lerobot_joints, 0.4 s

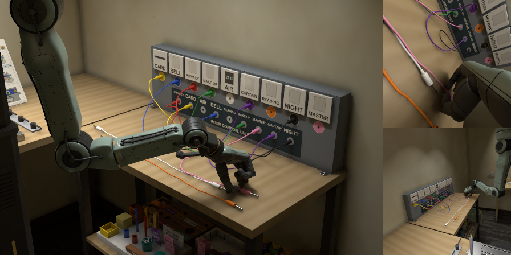R joints 38 2 102 15 -63 -60, 529 -299 809, 9 -43 -90, 98 20 0, 6, tips 23 38 127, 24 74 129, 8 52 89, -13 48 79. Torso joints 666. Camera -502 -1263 1620, 60 70 -39, 76 -66 0
{"j1.pos": 37.8, "j2.pos": 2.4, "j3.pos": 102.0, "j4.pos": 14.7, "j5.pos": -62.6, "j6.pos": -59.6, "grip.pos": 5, "thumb_x.pos": 22.8, "thumb_y.pos": 38.4, "thumb_z.pos": 127.4, "index_x.pos": 24.0, "index_y.pos": 73.9, "index_z.pos": 129.0, "middle_x.pos": 7.7, "middle_y.pos": 52.5, "middle_z.pos": 88.8, "ring_x.pos": -13.3, "ring_y.pos": 48.3, "ring_z.pos": 79.0, "t1.pos": 665.9}

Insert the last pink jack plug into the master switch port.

{"j1.pos": 37.8, "j2.pos": 2.3, "j3.pos": 100.6, "j4.pos": 15.0, "j5.pos": -61.1, "j6.pos": -60.1, "grip.pos": 6, "thumb_x.pos": 22.2, "thumb_y.pos": 36.7, "thumb_z.pos": 127.9, "index_x.pos": 23.8, "index_y.pos": 74.6, "index_z.pos": 130.6, "middle_x.pos": 7.5, "middle_y.pos": 52.5, "middle_z.pos": 90.0, "ring_x.pos": -13.3, "ring_y.pos": 48.4, "ring_z.pos": 80.1, "t1.pos": 665.9}
